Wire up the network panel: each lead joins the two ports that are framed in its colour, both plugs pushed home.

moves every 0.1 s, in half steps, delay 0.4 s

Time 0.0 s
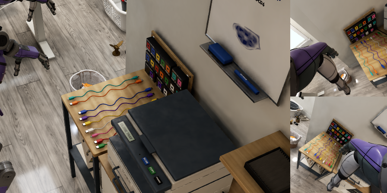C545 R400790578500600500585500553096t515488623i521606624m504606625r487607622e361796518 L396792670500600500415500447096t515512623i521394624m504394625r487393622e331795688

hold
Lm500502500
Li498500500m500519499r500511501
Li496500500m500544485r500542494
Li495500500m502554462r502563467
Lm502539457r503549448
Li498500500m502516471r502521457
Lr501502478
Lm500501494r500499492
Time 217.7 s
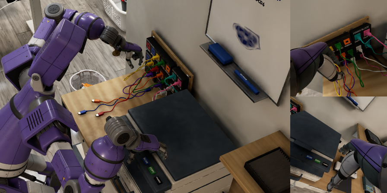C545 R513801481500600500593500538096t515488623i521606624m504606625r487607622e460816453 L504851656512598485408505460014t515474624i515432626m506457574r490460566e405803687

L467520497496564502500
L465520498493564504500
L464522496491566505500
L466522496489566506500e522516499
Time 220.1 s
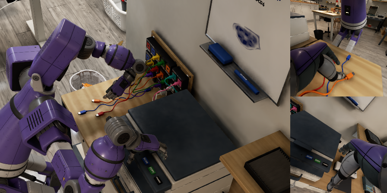C545 R513801481500600500593500538096t515488623i521606624m504606625r487607622e460816453 L469898651438576518528501596014t515474624i515432626m506457574r490460566e443835667

hold
L499498503499488494500
L497498504499478489500
L496498505497472486500
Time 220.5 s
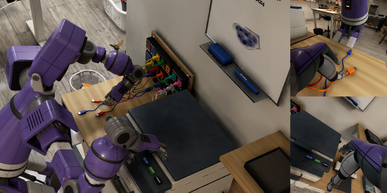C545 R513801481500600500593500538096t515488623i521606624m504606625r487607622e460816453 L468906651438576518528500596014t515474624i515432626m506457574r490460566e443839665

L497498504497472486500
L497498504497472486500
L496498505499470485500e454484538
L495500503500470484500
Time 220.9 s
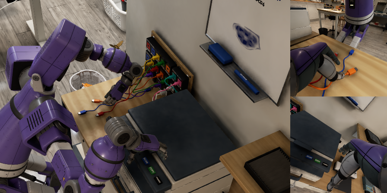C545 R513801481500600500593500538096t515488623i521606624m504606625r487607622e460816453 L467906651441580510516500599014t515474624i515432626m506457574r490460566e437838671

L495498503501472486500
L496498502500472487500
L497500504501476488500
L496500502501486493500
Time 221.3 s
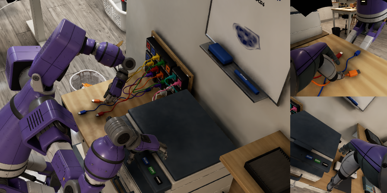C545 R513801481500600500593500538096t515488623i521606624m504606625r487607622e460816453 L467906651450586498495500600014t515474624i515432626m506457574r490460566e428835678

hold
hold
hold
L489506506499510507500
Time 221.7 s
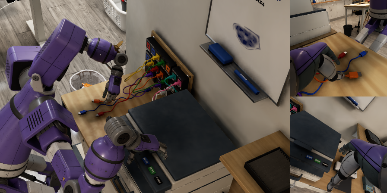C545 R513801481500600500593500538096t515488623i521606624m504606625r487607622e460816453 L466906651457590491479500598014t515474624i515432626m506457574r490460566e420834682

L479512511498522513500
L475514513498528517500
L477514512499528519500
L480516509500522516500
L483518507500514509500
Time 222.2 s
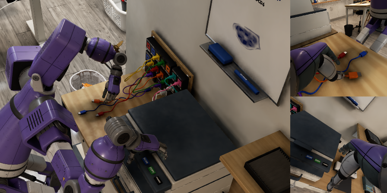C545 R513801481500600500593500538096t515488623i521606624m504606625r487607622e460816453 L465906652455589492483500599014t515474624i515432626m506457574r490460566e421835682

L488520504
L494522501
L497514499
hold
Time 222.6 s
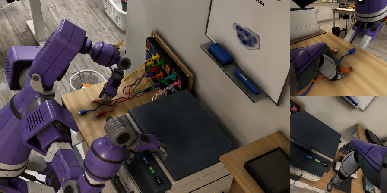C545 R513801481500600500593500538096t515488623i521606624m504606625r487607622e460816453 L460909655444583500500500600014t515474624i515432626m506457574r490460566e426838679

Lt499495500i500506500
L498504501
Li501506500
Lt500495500i501507500
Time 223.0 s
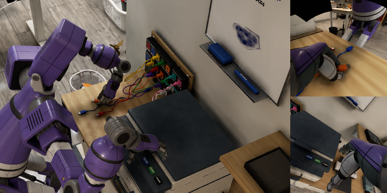C545 R513801481500600500593500538096t515488623i521606624m504606625r487607622e460816453 L459912655444583501502500600014t515474624i515432625m506457574r490460566e426839678

Li501507500
Lt499495500i500507500
Lt499495499i501507498
Lt501483494i503518493m500500497r500500498
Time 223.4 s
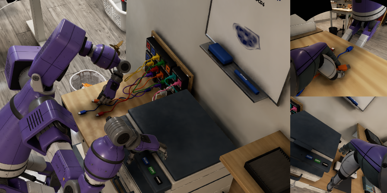C545 R513801480500600500593500538096t515488623i521606624m504606625r487607622e460816453 L459912655444583501502500600009t516470625i515437626m506457574r490460566e426839678

Lt502472488i505527486r500500497
Lt503468485i506530484m500500497r500500497
Lt502468486m500500497r500500497
Lm500500497r500500497
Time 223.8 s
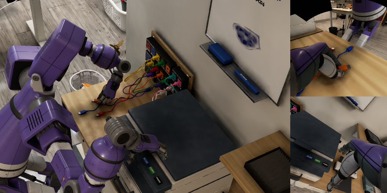C545 R513801480500600500593500538096t515488623i521606624m504606625r487607622e460816453 L459912655444583501502500600004t516468625i516442626m506457574r490460566e426839678

Lm500500497r500500497
Lm500500497r500499497
hold
L503490501500496500500m500500497r500499497
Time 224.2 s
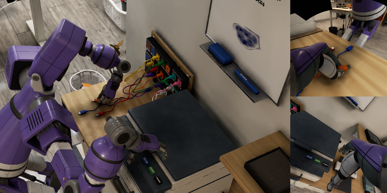C545 R513801481500600500593500538096t515488623i521606624m504606625r487607622e460816453 L459912655444583501502500600002t516467624i516443625m507456570r490460562e426839678

L510464502500486496500e488474516
L521440500500470491500t502472488i505527487m500500497r500499498
L529434496501454488500t502480493i504519492
L535434493502442487500t502483494i503516494m500499498r500499499
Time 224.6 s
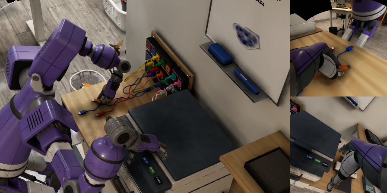C545 R513801481500600500593500538096t515488623i521606624m504606625r487607622e460816453 L459912655444583501501500600003t516467624i516443625m507456566r490459558e426839678

L536438492504438486500t502485495i500515494r500499499
L534442491504438486500t505482494i499518493
L531448490507440487500t505478492i502521491e433464522
L531450490507438487500t504481494i502518493
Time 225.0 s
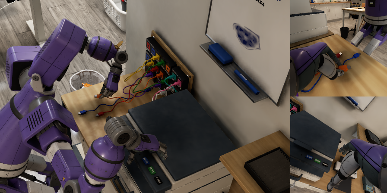C545 R513801481500600500593500538096t515488623i521606624m504606625r487607622e460816453 L464901654450586489478500597003t514467624i520443626m507456563r490458556e420833683

L529452491508438489500t504484495i501517494
L527454490507438492500t504482494i502519492
L528454489508438494500t503483495i502517494
L528456489506436494500t502480493i501520491
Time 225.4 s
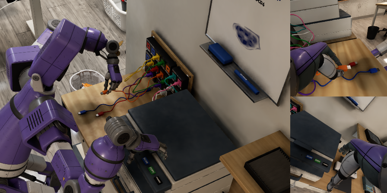C545 R513801481500600500593500538096t515488623i521606624m504606625r487607622e460816453 L471889652467591475438499578003t515467624i518442626m507455563r490457555e406827688

L528460489507436496500t503477492i502523490
L528462489506438499500t503474490i505525489e491472500
L531462490504436500500t504471488i506528487
L533462489503436501500t503469486i506531484
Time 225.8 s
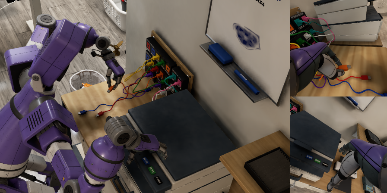C545 R513801481500600500593500538096t515488623i521606624m504606625r487607622e459816452 L479879649487594469408500538003t517467624i516442626m507455563r490457555e392820690

L532466492503436501500
L535464493502434499500
L536464492499434498500
L538466491499436498500
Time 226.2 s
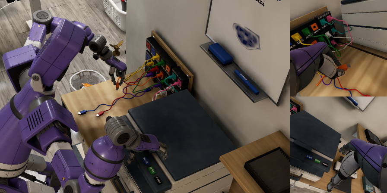C545 R513801481500600500593500538096t515488623i521606624m504606625r487607622e460816453 L485871647501596470400499496003t517466624i516442626m507455563r490457555e392815690

L538466491496436497500e571476485
L541466492496436497500e580468476
L544468493495438496500
L545470492495438496500
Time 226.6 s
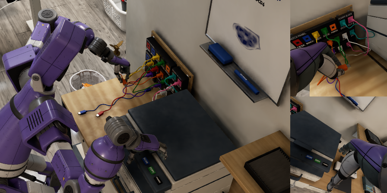C545 R513801481500600500593500538096t515488623i521606624m504606625r487607622e460816453 L492865646512596474410500457002t517466624i516442626m507455563r490457555e398813690

L548464492496438493500
L550468492496438493500
L549474494495438491500e581482448
L548480497496438488500e576484443
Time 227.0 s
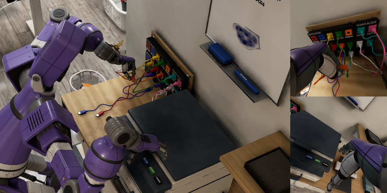C545 R513801481500600500593500538096t515488623i521606624m504606625r487607622e459816452 L501858644526594480438500422002t517466624i516442626m507455563r490457555e414808685

L548484501500438487500e571490442
L547494507501438488500e569502438
L550498512501438488500e564506437
L551506516502442487500
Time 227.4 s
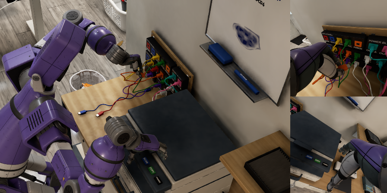C545 R513801481500600500593500538096t515488623i521606624m504606625r487607622e460816453 L513851644540592493484499401002t517466624i516442626m507455563r490457555e436803673

L554512521505450488500
L552516522504462491500
L546516523503474494500
L534514516501486497500
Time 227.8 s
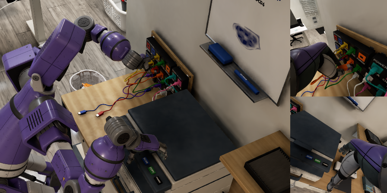C545 R513801481500600500593500538096t515488623i521606624m504606625r487607622e460816453 L524850647546588512527499404002t517466624i516442626m507455563r490457555e449804660

L516508509501496497500
Lt501473489i505529486
Lt500481493i503521491
Lt499486496i502516494
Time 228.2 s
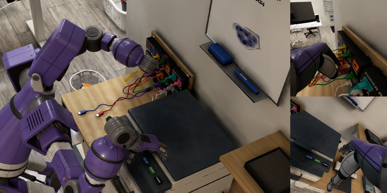C545 R513801481500600500593500538096t515488623i521606624m504606625r487607622e460816453 L533853651546586524546500411002t517466624i516442626m507455563r490457555e456808651

hold
L505500502t500485495
L511502503
L514502504
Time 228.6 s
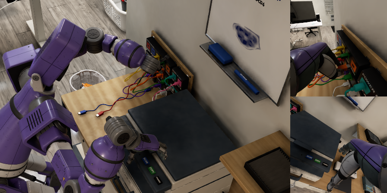C545 R513801481500600500593500538096t515488623i521606624m504606625r487607622e460816453 L534854652546585524547500411003t516467624i516442626m507455563r490457555e457809650

L512502505
L511500503
L509500504
L508500502
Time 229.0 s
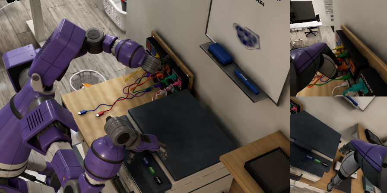C545 R513801481500600500593500538096t515488623i521606624m504606625r487607622e460816453 L535854652546585524547500412004t516467625i516442626m507455563r490457555e458810648

Lt502482494i503519493
L503500501500500500500t502484494i503518493
L503500501t503481493i504521491
Lt503478492i505524490
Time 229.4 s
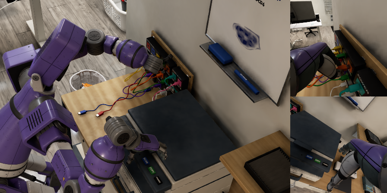C545 R513801481500600500593500538096t515488623i521606624m504606625r487607622e460816453 L537854653546585524547500412004t515467624i516442626m507455563r490457555e458810647

Lt503475490i505526488
Lt503472488i505528486
L505502502500498500500t504465484i507534481
L508502502500494500500t504465483i507535480
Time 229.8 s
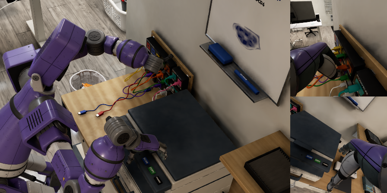C545 R513801481500600500593500538096t515488623i521606624m504606625r487607622e460816453 L537854653546585524547500412003t516467624i516442626m507455563r490457555e459810647

L512502501500490500500t505465483
L512502501500488500500
L514502501500488500500
L515502503499490498500
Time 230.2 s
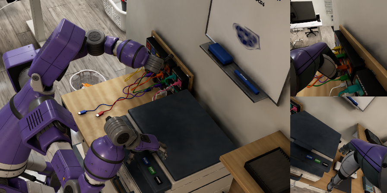C545 R513801481500600500593500538096t515488623i521606624m504606625r487607622e460816453 L537854653546585525548500412003t515466624i516442626m507455563r490457555e459810646

L515502503499490498500
L516502505502492499500
L519504506502494499500
L519504506t509467484i508537480
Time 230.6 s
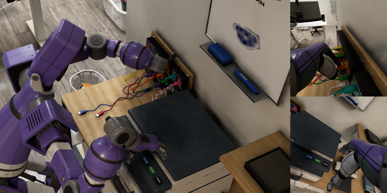C545 R513801480500600500593500538096t515488623i521606624m504606625r487607622e460816453 L539854653543586529556500417002t514465624i516441626m507455563r490457555e462811639

L517502507
Lt507468484
hold
hold
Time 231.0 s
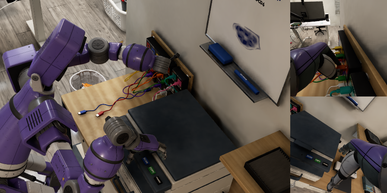C545 R513801480500600500593500538096t515488623i521606624m504606625r487607622e460816453 L540854654541586531560500420001t512464623i516441626m507455563r490457555e463812635

hold
L503504505499520498500
L495504507499532498500t507476490i506530486e470478580
L494502506499526498500t502491498i502511497e476484561
Lt498499499i500499500e491492521
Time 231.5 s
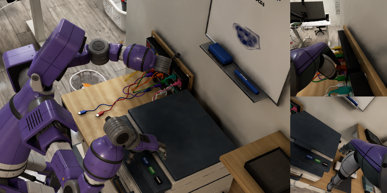C545 R513801480500600500593500538096t515488623i521606624m504606625r487607622e460816453 L541854654541586531560500420000t510463622i515439626m507455563r490457555e464813634

Re499498498 Lt498499499i500498500
Lt498500499i500497500
Lt499500499
Lt500504500i499494500m500500502r500501502
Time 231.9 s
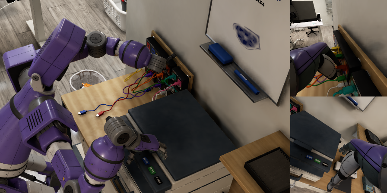C545 R513801481500600500593500538096t515488623i521606624m504606625r487607622e460816453 L540854654546585524547499412003t512466624i515440626m507455563r490457555e460810645

Lt502507500i499495499r500501505
Lt504507501i499497499m500501507r500501506
Lt504502501i500500499m500501504r500501505
Lm500502505r500501505
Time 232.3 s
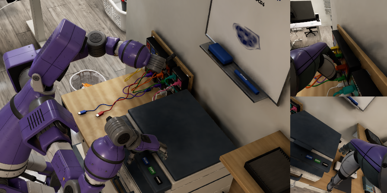C545 R513801481500600500593500538096t515488623i521606624m504606625r487607622e459816452 L540854655546585524547499412006t510467623i515437626m507455563r490457555e460810645

Lm500502504r500501504
Li500501500r500501503
Lm500500502
hold
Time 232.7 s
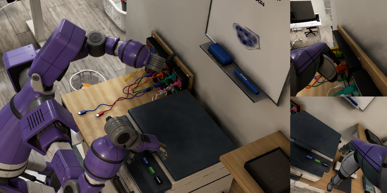C545 R513801481500600500593500538096t515488623i521606624m504606625r487607622e459816452 L540854655546585524547499412015t514474624i515432625m507456568r490458561e460810645

L497498499501502502500t500502500i500499500m499499501
L488480495497506506500m499499501
L476464490492512515500m500499501
L463462486483524527500m500499501
L455480483478532539500m500499501
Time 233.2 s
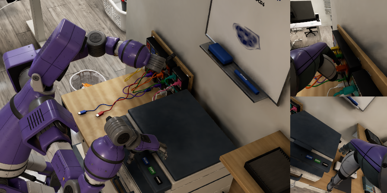C545 R513801481500600500593500538096t515488623i521606624m504606625r487607622e459816452 L540854655546585524547499412012t515473624i515433625m507458572r490460566e460810645

L455494488473536544500e479482529
L459508490473538544500e485492524
L460518492472540540500e481500528
L456528494471544538500e479510534
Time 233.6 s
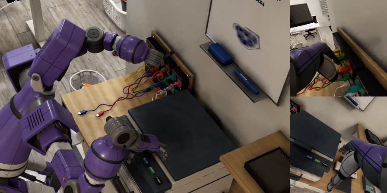C545 R513801481500600500593500538096t515488623i521606624m504606625r487607622e459816452 L534848652536593512536498407015t514474624i515432625m506457573r490460566e456805650

L451534497469544535500e479518536
L451536497468544533500e479520536
L453538498467546531500e477522533
L458534498465546528500
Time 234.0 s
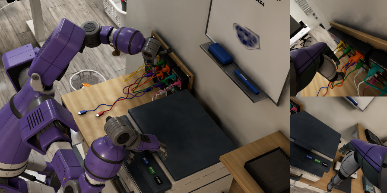C545 R513801480500600500593500538096t515488623i521606624m504606625r487607622e460816453 L524851649506599487511486402015t514474624i515432625m506457574r490460566e452805656

L461532498465546523500
L463534499464548522500
L463534499462548518500
L462534497461550516500
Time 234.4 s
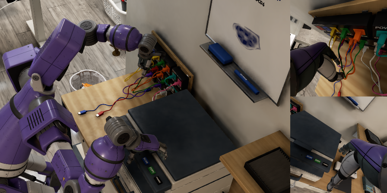C545 R513801481500600500593500538096t515488623i521606624m504606625r487607622e460816453 L514857647480593469488466407015t514474624i515432625m506457574r490460566e448808662

L461532496460548510500
L461532496461548507500
L459534495459548504500
L459534495458548502500
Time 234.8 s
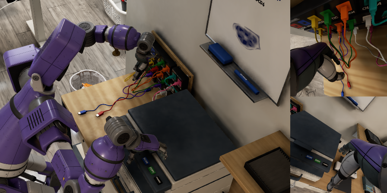C545 R513801481500600500593500538096t515488623i521606624m504606625r487607622e460816453 L505863646454578458467441427015t514474624i515432625m506457574r490460566e445814666

L456534494458548498500e475532520
L456532494458548493500
L455534492456546490500
L455532492457544487500
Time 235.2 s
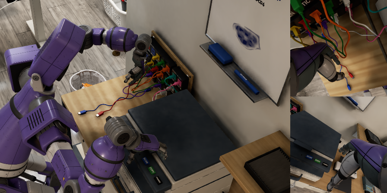C545 R513801481500600500593500538096t515488623i521606624m504606625r487607622e460816453 L496869645435563457450422462015t514474624i515432625m506457574r490460566e441822670

L453534493457544482500
L450534495457542480500
L447534494458540477500
L446534492461540473500
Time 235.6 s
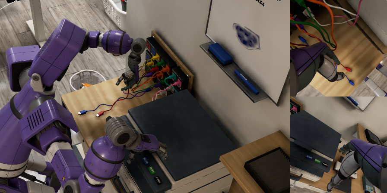C545 R513801481500600500593500538096t515488623i521606624m504606625r487607622e459816452 L485877644423553465440420511015t514474624i515432625m506457574r490460566e434831675

L443536492461538469500e445528520
L440540494460536467500
L434542495461534464500
L428544493463532461500
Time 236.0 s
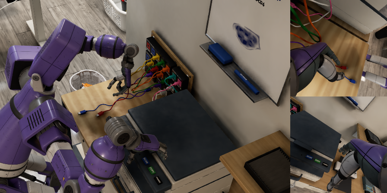C545 R513801481500600500593500538096t515488623i521606624m504606625r487607622e459816452 L476883643421555472439436547015t514474624i515432625m506457574r490460566e426837678

L431546494467530463500
L437550493471526468500
L453554493481518476500
L471548493488508486500
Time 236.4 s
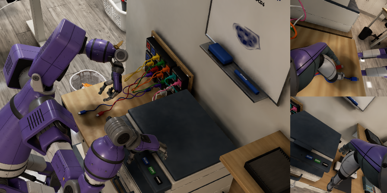C545 R513801481500600500593500538096t515488623i521606624m504606625r487607622e459816452 L462893641431567475445473579015t514474624i515432625m506457574r490460566e410845683

L485530497494504494500
L495510498
hold
hold
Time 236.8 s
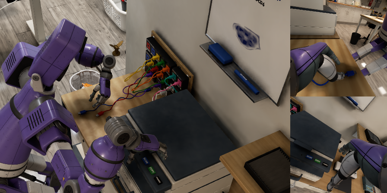C545 R513801481500600500593500538096t515488623i521606624m504606625r487607622e459816452 L451902640441576472454497589015t514474624i515432625m506457574r490460566e401848684

L485508492
L468516483e476492506
L464520483
L473520487500498500500
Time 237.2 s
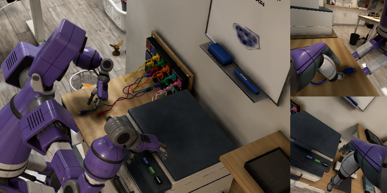C545 R513801481500600500593500538096t515488623i521606624m504606625r487607622e459816452 L449906639443577471456500590015t514474624i515432625m506457574r490460566e400850683

L482524492
L491522496
L497514499
hold
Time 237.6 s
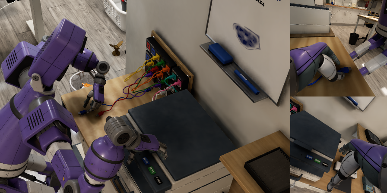C545 R513801481500600500593500538096t515488623i521606624m504606625r487607622e459816452 L443910636443577471456500590015t514474624i515432625m506457574r490460566e395849684

hold
Lt499496500i500505500
hold
Li500505500
Lt499496500i500506500
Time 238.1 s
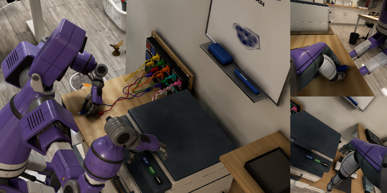C545 R513801481500600500593500538096t515488623i521606624m504606625r487607622e459816452 L442912635443577471455500589015t516474624i515432625m506457574r490460566e395850684

Lt499496500i500506500
Lt499496500i500507499
Lt499496500i501508499
Lt499498500i501505500
